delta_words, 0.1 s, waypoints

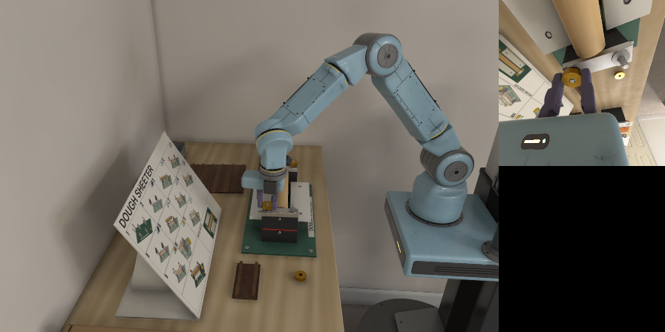R 55 656 934, 1 100 1, 97 -1 -22, 27. Base. Camera 783, 0 50 87, 100 1 0

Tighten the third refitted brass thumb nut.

R left 4 near 5 cw 27 tipleft 1 close 8 B500501500
